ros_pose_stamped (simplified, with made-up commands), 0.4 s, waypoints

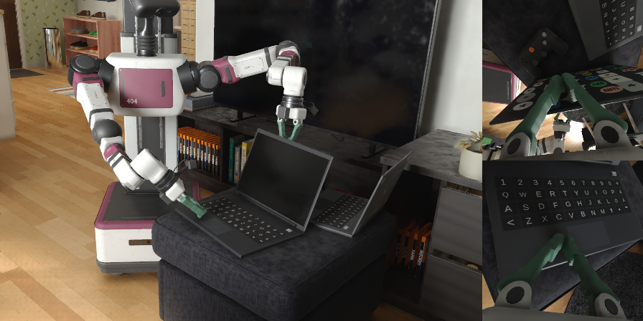R 510 176 431, 0 71 -70, 99 8 9, 0. L 372 446 587, 14 -9 -99, 80 59 6, 0. Camera 1787 134 1047, -93 11 -34, 11 99 4
right_pose: {position: {x: 0.5099, y: 0.1763, z: 0.4313}, orientation: {x: -0.612, y: -0.691, z: -0.289, w: 0.253}}
right_gripper: {position: 0.0000}
left_pose: {position: {x: 0.3724, y: 0.4459, z: 0.5868}, orientation: {x: 0.452, y: 0.888, z: -0.007, w: 0.085}}
left_gripper: {position: 0.0000}

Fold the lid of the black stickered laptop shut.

right_pose: {position: {x: 0.5058, y: 0.1731, z: 0.4107}, orientation: {x: -0.613, y: -0.691, z: -0.289, w: 0.252}}
right_gripper: {position: 0.0002}
left_pose: {position: {x: 0.3844, y: 0.4177, z: 0.5953}, orientation: {x: 0.452, y: 0.888, z: -0.008, w: 0.086}}
left_gripper: {position: 0.0004}
